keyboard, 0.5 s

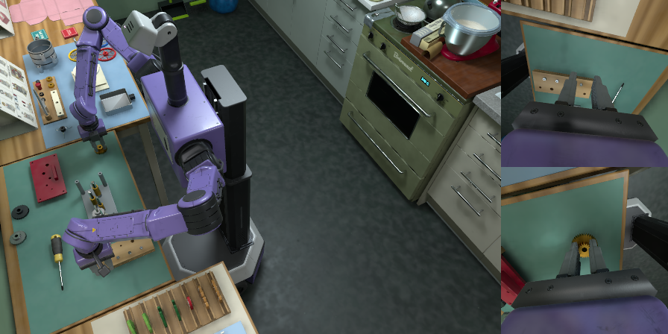R -598 1280 1090, 0 100 0, 90 0 44, 21. L -429 1168 521, 0 100 0, -90 0 -44, 30. Base. Camera 1309, 1 79 61, 100 -1 0

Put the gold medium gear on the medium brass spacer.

R> d18 r54 s69 x21
